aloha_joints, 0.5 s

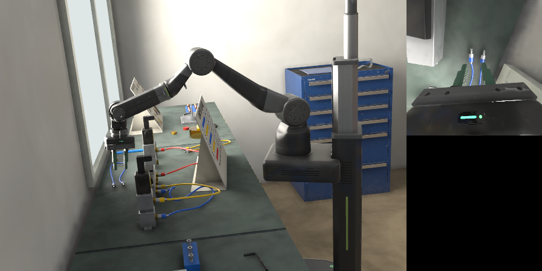R joints -29 64 44 5 66 -104, 709 301 83, 5 12 -99, 75 65 12, 31. Torso joints 504. Base. Camera -164 1883 678, 30 -92 -27, -95 -29 -8
[-0.501, 1.110, 0.776, 0.085, 1.152, -1.815, 0.28, 0.504, 0.000, 0.000, 0.000]

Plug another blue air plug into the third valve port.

[-0.499, 1.126, 0.759, 0.084, 1.170, -1.771, 0.28, 0.504, 0.000, 0.000, -0.001]
